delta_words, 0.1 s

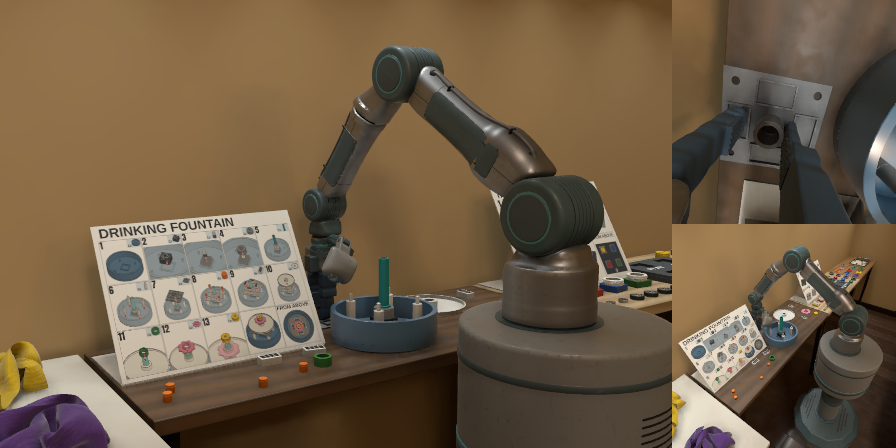R -27 447 1666, 0 100 0, 47 0 -88, 47. Base. Camera 470, 0 14 99, 100 1 0

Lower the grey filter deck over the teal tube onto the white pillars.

R left 1 up 1 tipaway 0 B500500500
